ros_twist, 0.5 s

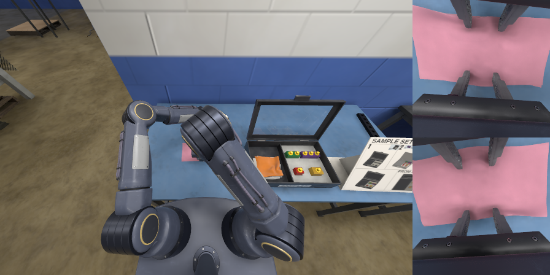R 417 20 17, 16 -1 -99, -2 -100 0, 45. L 515 20 17, -15 0 -99, 1 100 0, 45. Base. Head 0 54. Camera 46 1 743, 58 0 -81, 0 -100 0

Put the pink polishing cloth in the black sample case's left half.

right_twist: {linear: {x: 0.001, y: 0.000, z: -0.009}, angular: {x: 0.00, y: 0.00, z: 0.00}}
right_gripper: {position: 0.045}
left_twist: {linear: {x: -0.002, y: -0.002, z: -0.009}, angular: {x: 0.00, y: 0.00, z: 0.00}}
left_gripper: {position: 0.045}
cmd_vel: {linear: {x: 0.000, y: 0.000}, angular: {z: 0.000}}
head: {pan: 0.00, tilt: 0.00}
